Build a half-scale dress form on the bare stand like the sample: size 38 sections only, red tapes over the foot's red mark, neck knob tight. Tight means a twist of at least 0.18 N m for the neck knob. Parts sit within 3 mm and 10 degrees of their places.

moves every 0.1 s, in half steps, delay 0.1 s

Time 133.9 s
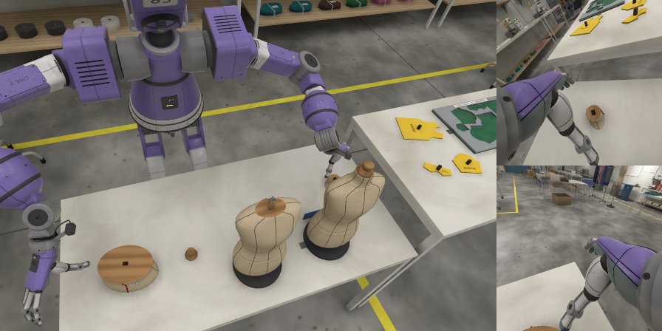C551 R397719317538591482458499409096t515467610i521626610m504627612r487627608e348629389 L602735445511599491445498417096t515532611i521375611m504374612r487374608e560669496

L516546508505474504500
L513542504503480503500
L510538503503486503500
L504526501501492503500
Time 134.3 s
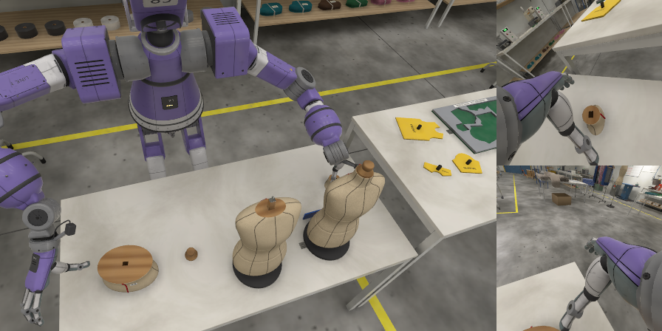C551 R397720317538591482458500409096t515467610i521626610m504627612r487627608e348629388 L606745446508600496461499408096t515532611i521375611m504374612r487374608e557677487

hold
L500502500
L500500500501500498500
hold
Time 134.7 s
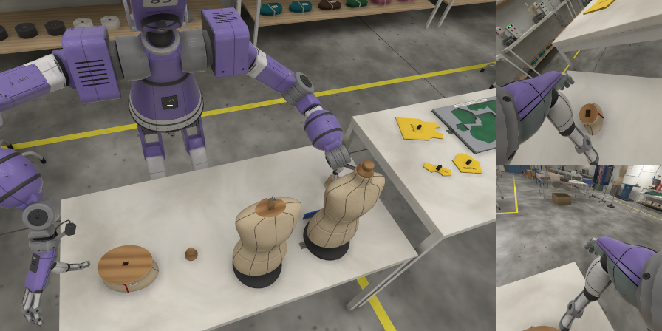C551 R397720317538591482458500409096t515467610i521626610m504627612r487627608e348629388 L606747446507600497463500407096t515532611i521375611m504374612r487374608e557678486

L500500500t500498501i500501501m500502501r500501501
L502516501500498500500t500492505i500506505m500507506r500507506
L504536501500496500500t500487508i500511509m500512509r500512509
L504544499t500489507i500512509m500512509r500512509
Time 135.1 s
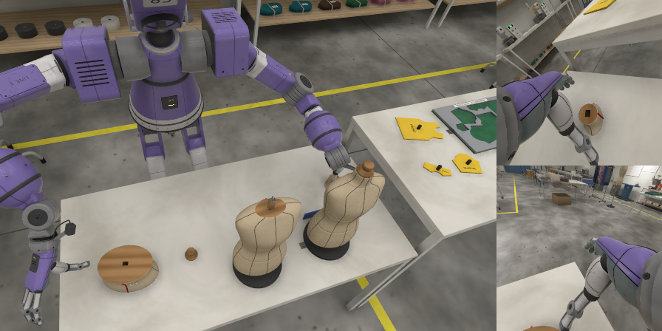C551 R397720317538591482458500409096t515467610i521626610m504627612r487627608e348629388 L606749447508600497464500407096t515528613i521378614m504378615r488377612e556680485

L503544499i500513508m500513508r500513508
L503536499i500514507m500513505r500513505
L503526499t500498501i500514505m500513503r500514503
L503514499t500496502i500512502m500512501r500512501
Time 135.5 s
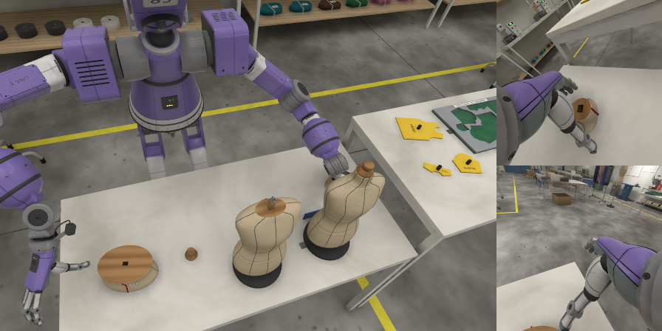C551 R397720317538591482458500409096t515467610i521626610m504627612r487627608e348629388 L607758446508600497465500406096t515519619i521394624m504394625r488394621e553683481

Lt500493504i500509501m500511501r500511500
Lt500491504i500509500m500510500r500505500
Lt500489503i500505500m500505500r500505500
Lt500489502i500504500m500504500r500504500
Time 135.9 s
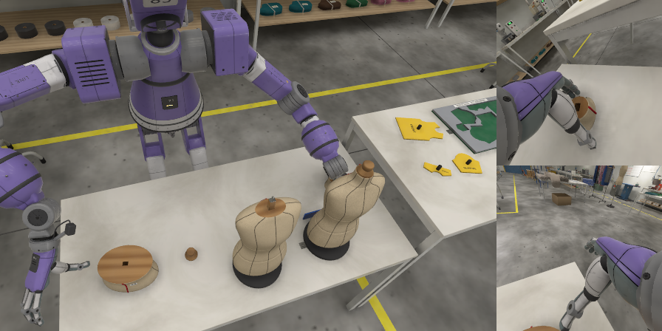C551 R397720317538591482458500409096t515467610i521626610m504627612r487627608e348629389 L607759446508600497465500406089t515511623i521408626m504408625r488406622e553684480

Lt500490501i500502500
Lt500495500
Lt500496500
Lt500496500
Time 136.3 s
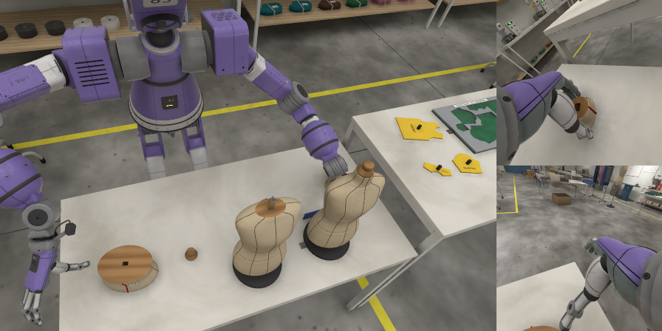C551 R397720317538591482458500409096t515467610i521626610m504627612r487627608e348629388 L607759446508600497465500406072t515498625i521410626m504410626r488410622e553684480

Lt500498500m500501500r500503500
Li500501500m500503500
Lt500494500i500507500m500508500r500508500
Lt500489500i500511500m500512500r500512500
Lt500489500i500511500m500512500r500512500
Lt500490500i500511500m500507500r500506500
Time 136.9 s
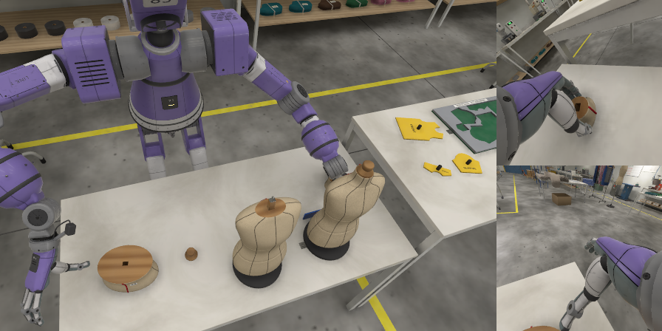C551 R397720317538591482458500409096t515467610i521626610m504627612r487627608e348629389 L607759446508600497465500406053t515489625i521420626m504422626r488422622e553684480

Lt500490500i500505500m500506500r500505500
Lt500501500i500501500m500501500r500504500
Lt501493499i500504499m500503499r500505500
Lt501485498i500509498m500505498
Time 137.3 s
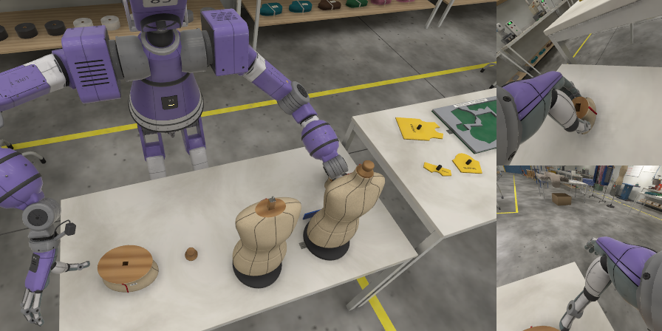C551 R397720317538591482458500409096t515467610i521626610m504627612r487627608e348629388 L607759446508600497465500406048t515487625i521424626m504425626r488428622e553684480

Lt501480497i500511498m500506498
hold
Lt501479496i500513498m500509498r500503500
hold
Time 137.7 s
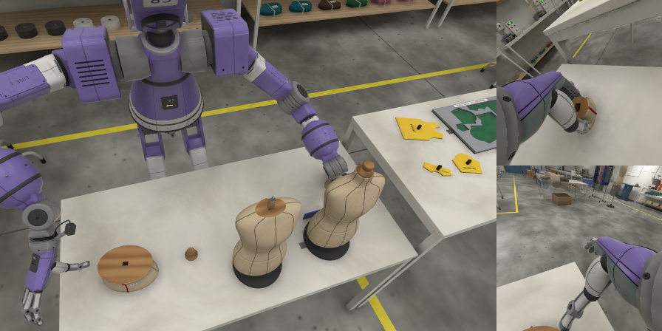C551 R397720317538591482458500409096t515467610i521626610m504627612r487627608e348629388 L607759446508600497465500406046t515485624i521424625m504425625r488430622e553684480

hold
L500480500
L498456499500502500500
L495428496500510500500e524460537
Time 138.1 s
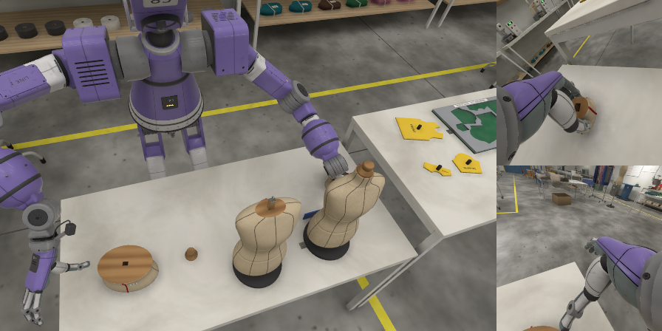C551 R397720317538591482458500409096t515467610i521626610m504627612r487627608e348629388 L607754446508600497464500407045t515485624i521425625m504425625r488432622e554682483

L490416492500520500500
L483412488500530500500
L476418484499536502500
L471426480501538503500
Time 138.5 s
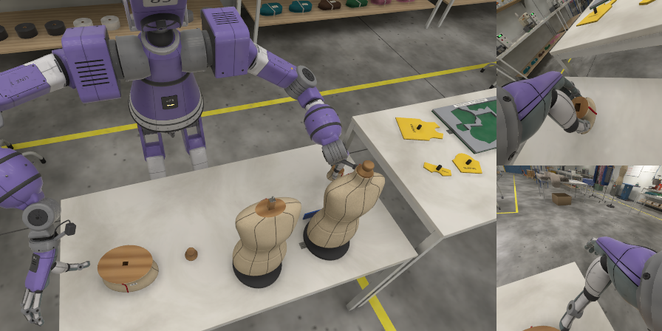C551 R397720317538591482458500409096t515467610i521626610m504627612r487627608e348629388 L603737444508600495446500416045t515485624i521425625m504425625r488432622e560671492

L470432477501538503500
L470440477499536502500
L470444477499538502500e517440518
L470448477499538502500e517436514
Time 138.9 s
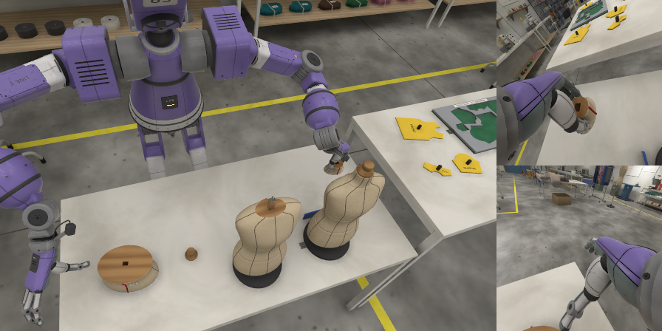C551 R397720317538591482458500409096t515467610i521626610m504627612r487627608e348629388 L597723439506600493425500434045t515485624i521425625m504425625r488432622e563659498

L468448475499538502500
L468452475499538502500
L468454475500538500500
L470454475500536500500
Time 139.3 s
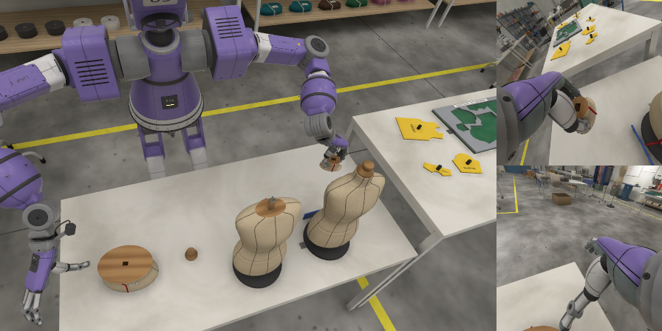C551 R397720317538591482458500409096t515467610i521626610m504627612r487627608e348629388 L590712433503600492409499458045t515485624i521425625m504425625r488432622e565649501

L470456475499536502500
L470458475499538502500
L470458475500538500500
L472458476498538499500
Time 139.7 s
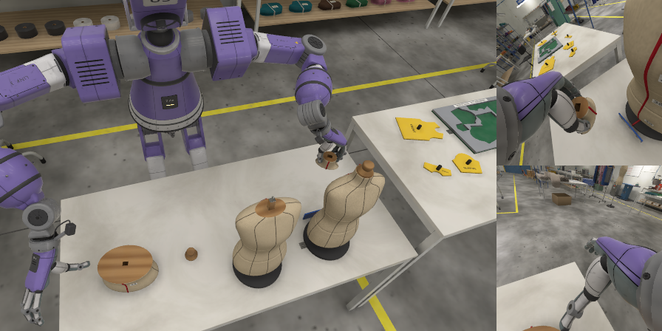C551 R397720317538591482458500409096t515467610i521626610m504627612r487627608e348629388 L583703428500600491401499485045t515485624i521425625m504425625r488432622e563652504

L472462476497536501500
L474462477497536501500
L475460475499538502500
L475462475499538502500
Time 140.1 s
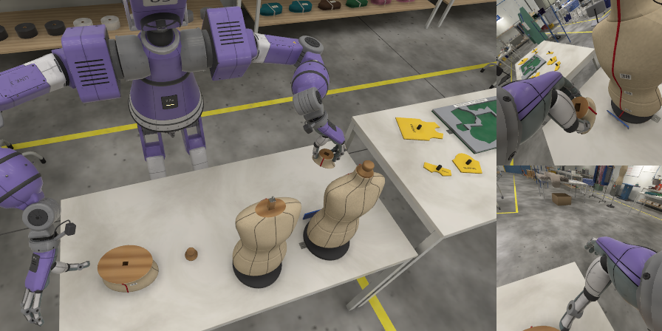C551 R397720317538591482458500409096t515467610i521626610m504627612r487627608e348629388 L577695423497600491401498513045t515485624i521425625m504425625r488432622e562653506

L475462475497538501500
L475464475497536501500
L477466474499536502500
L475466473499538502500
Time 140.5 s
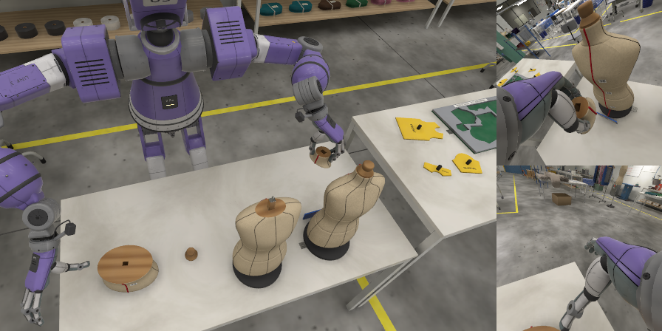C551 R397720317538591482458500409096t515467610i521626610m504627612r487627608e348629388 L571687417494599491408498540045t515485624i521425625m504425625r488432622e562653505

L477464474497536501500
L477466474497536501500
L478466472499536502500
L476466469499538502500t502479496i498513497m501508498
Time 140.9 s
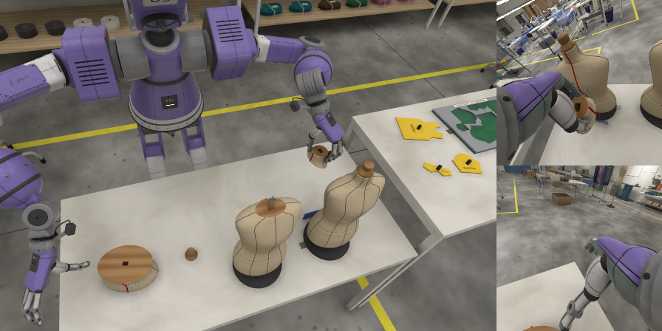C551 R397720317538591482458500409096t515467610i521626610m504627612r487627608e348629388 L566679411491599492423497563045t515485624i521425625m504425625r488432622e564650503

L475466468499538502500
L475468468499538504500
L475468468497538503500
L475470467497536501500
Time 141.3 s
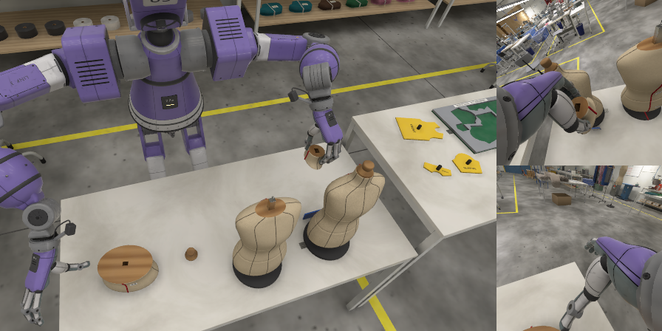C551 R397720317538591482458500409096t515467610i521626610m504627612r487627608e348629388 L561672404487599495444497583045t516485624i520425625m504425625r488432622e567644499

L474470464500536500500
L473470462500538500500
L471470461499536502500
L469470460499536502500
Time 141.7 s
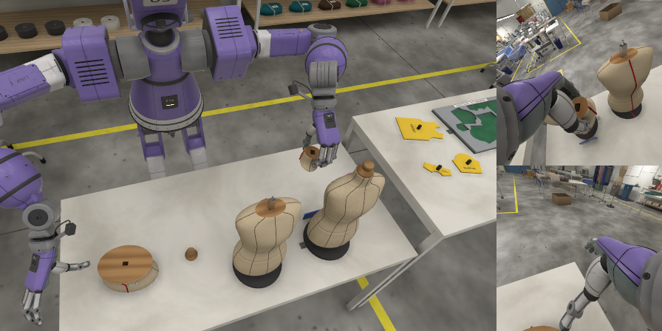C551 R397720317538591482458500409096t515467610i521626610m504627612r487627608e348629388 L555666396486599499469497595045t516485624i520425625m504425625r488432622e569631493

L469470460498536499500e502444461
L468470456498538499500
L467472453498538499500
L464470450498538499500
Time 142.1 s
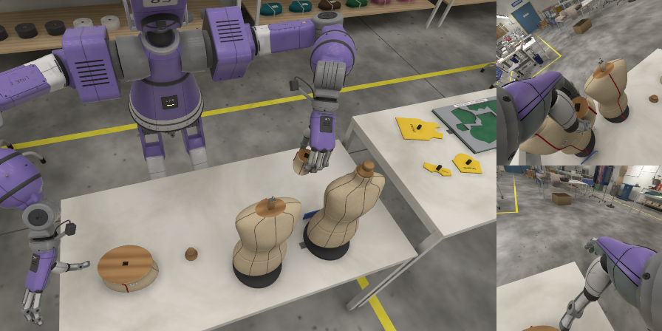C551 R397720317538591482458500409096t515467610i521626610m504627612r487627608e348629388 L548659387487599502497497600045t516485624i520425625m504425625r488432622e569618483

L463472452498536499500
L463472452498536499500
L462472450498538499500
L461476447498538499500t500479497i500513498
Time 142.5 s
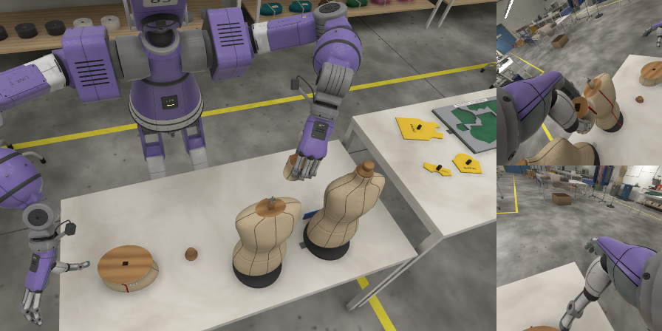C551 R397720317538591482458499409096t515467610i521626610m504627612r487627608e348629388 L540653377489599505524498597045t516485624i520425625m504425625r488432622e566607470

L461478447497536497500
L459478446496536499500
L460480449496536499500
L466488457496530499500
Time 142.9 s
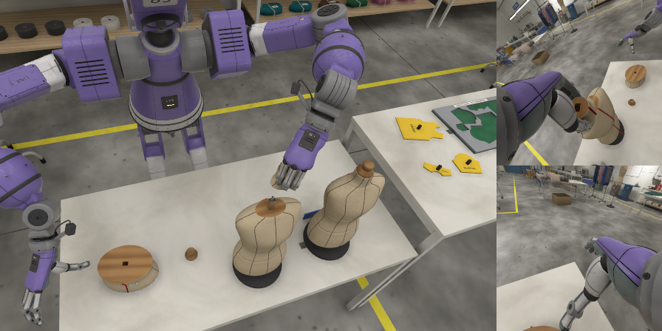C551 R397720317538591482458500409096t515467610i521626610m504627612r487627608e348629388 L531649365491599506550499587045t515486624i520425625m504425625r488432622e561603455

L470494463496526499500
L480502472498520499500
L485508480498516499500
L493508489
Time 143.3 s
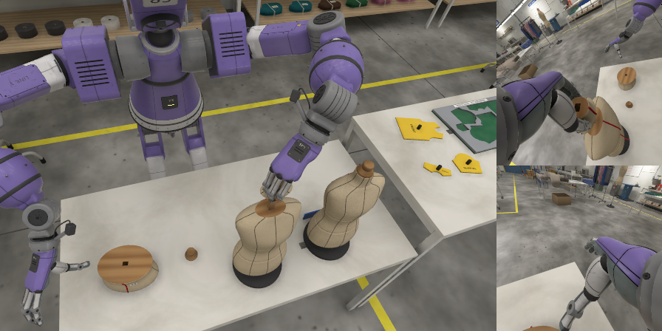C551 R397720317538591482458500409096t515467610i521626610m504627612r487627608e348629388 L526649359493600506563500577045t515486624i520425625m504425625r488432622e558604446

hold
L500500500500500500500
hold
L500502500
L500510500
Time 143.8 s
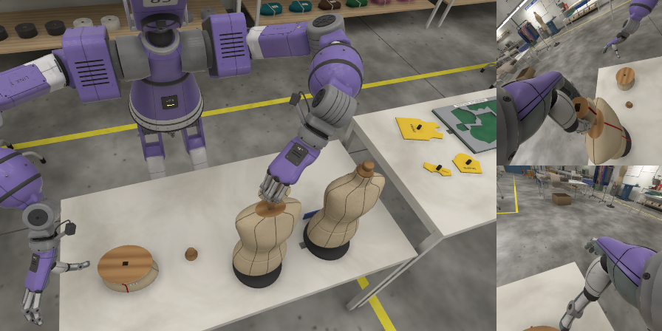C551 R397720317538591482458500409096t515467610i521626610m504627612r487627608e348629388 L526649358493600505564500577045t515486624i520425625m504425625r488432622e558604445

L501520498502500501500
L501524498
L501520498
L500518500
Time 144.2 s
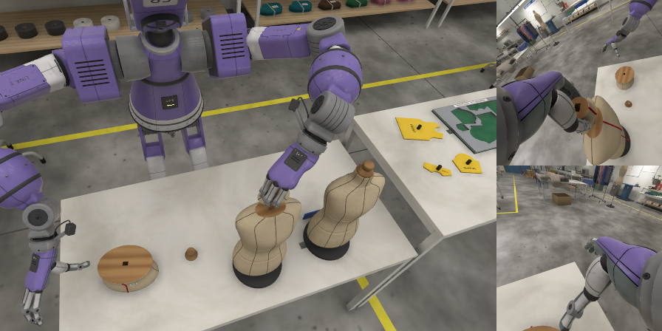C551 R397720317538591482458500409096t515467610i521626610m504627612r487627608e348629388 L526653358493600506564500577045t515486624i520425625m504425625r488432622e558606444

L500520500
L500518500
L500516500
L500512500
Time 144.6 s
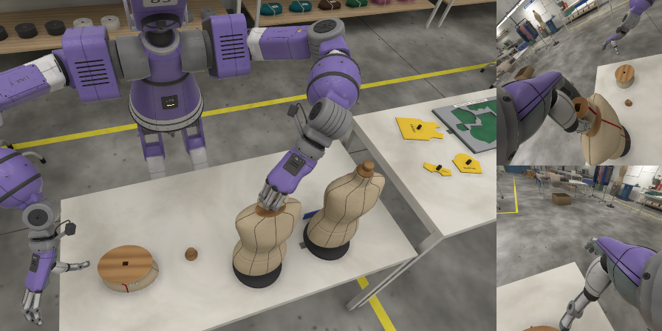C551 R397720317538591482458500409096t515467610i521626610m504627612r487627608e348629388 L526657358493600506564500577045t515486624i520425625m504425625r488432622e559607444

L500510500t502479496
L500508500
L500510500
L500510500
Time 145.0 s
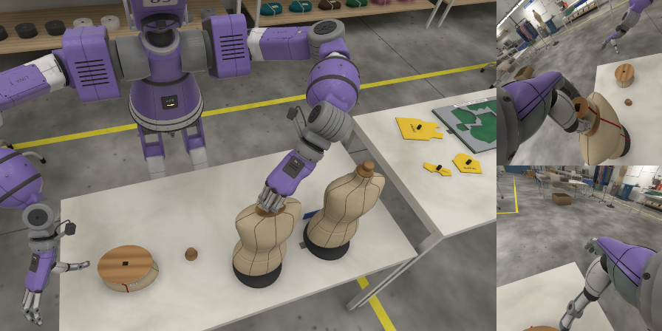C551 R397720317538591482458500409096t515467610i521626610m504627612r487627608e348629388 L526659358493600506564500577045t515486624i521425625m504425625r488432622e559608444

L500510500
hold
hold
hold
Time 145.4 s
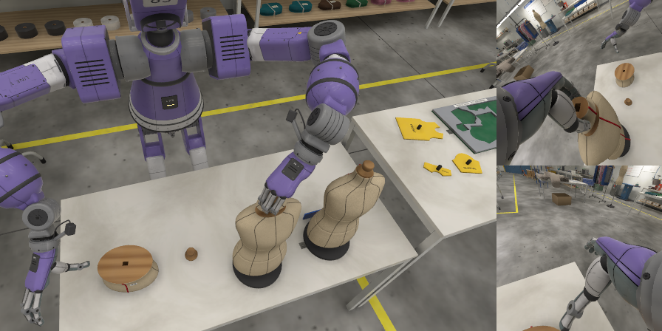C551 R397720317538591482458500409096t515467610i521626610m504627612r487627608e348629388 L526661358493600506564500577045t515485624i521425625m504425625r488432622e559609444

L500510500
L500520500
L500526500
L500524500
L500520500
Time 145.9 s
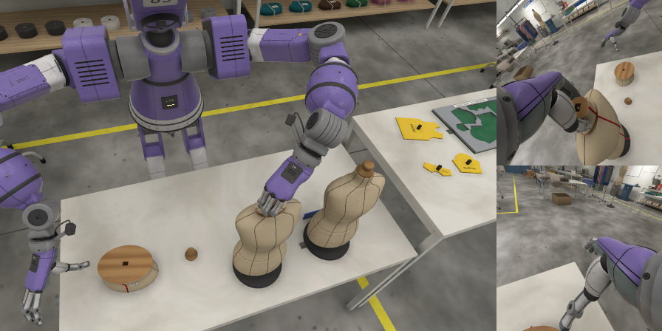C551 R397720317538591482458500409096t515467610i521626610m504627612r487627608e348629388 L526665358493600506564500577045t515486624i521425625m504425625r488432622e560610444

L500514500
L500508500
hold
hold
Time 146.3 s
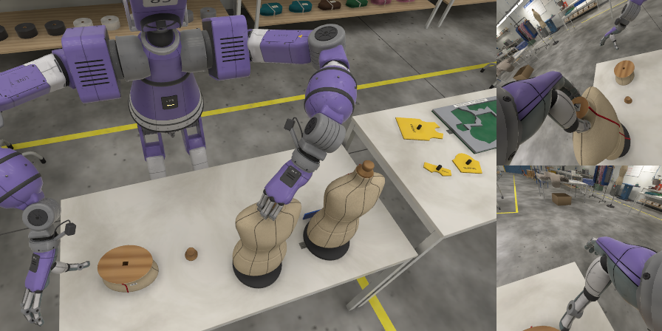C551 R397719317538591482458500409096t515467610i521626610m504627612r487627608e348629388 L526667358493600506564500577045t515486624i521425625m504425625r488432622e560611444

R479500493 Lt501484498i500510499m501506499
R454500487 L500500500t500495500i500503500m500502500
R435500481 Lt500501500i500499500m500499500r500499500
R430500477 L500500500t500501500m500499500r500498500
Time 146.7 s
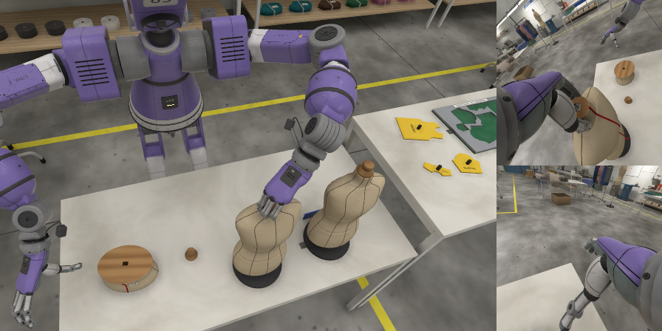C551 R389720314538591482458500409096t515467610i521626610m504627612r487627608e345629391 L526667358493600506564500577048t515487625i521424626m504425626r488432622e560611444

R432500478 Lt500501500i500498500m500498500r500497500
R443500481 L501498498t500502500i500498500m500497500r500497500
R452500484 Lt500505500i500494500m500493500r500493500
R462500488 L500494500t500509500i500489500m500488500r500483500
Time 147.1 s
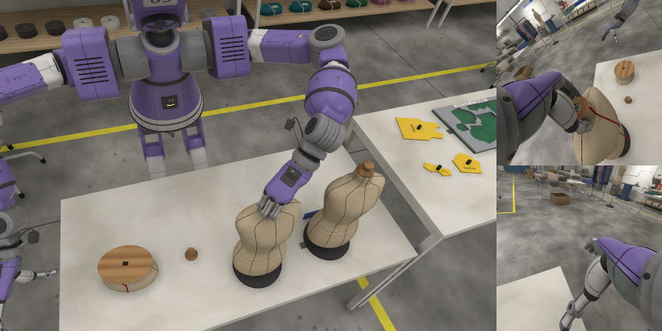C551 R376720310538591482458500409096t515467610i521626610m504627612r487627608e343629393 L526667358493600506564500577053t515489625i521421626m504421626r488428622e560611444

R479498493 L500484500t500511500i500486500m500486500r500483501
L501470503t500508500r500484500
R500500500 L498454514t500504500
L492442531
